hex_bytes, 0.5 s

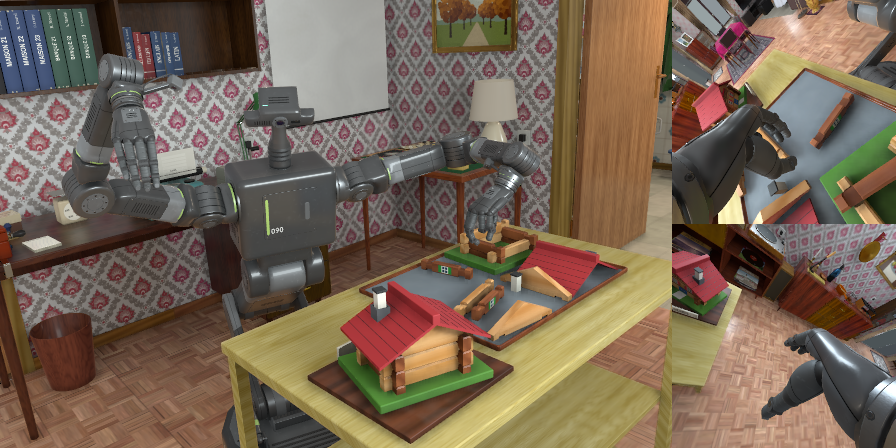R -384 237 1118, 0 100 0, 38 0 -93, 96, tips 15 -12 123, 21 106 124, 4 106 125, -13 107 122, -28 104 102. L 341 519 1418, -3 100 -1, 90 3 44, 30, tips 15 -24 125, 23 -69 125, 6 -69 126, -10 -40 66, -22 -39 60. Base. Camera 1445, -2 31 95, 100 7 0

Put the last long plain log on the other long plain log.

7FB80380280080080000080080080080080080080080080080080080080080080065565F84E7DD825C93AF2800800800800800800800800800800800800800800800800800800
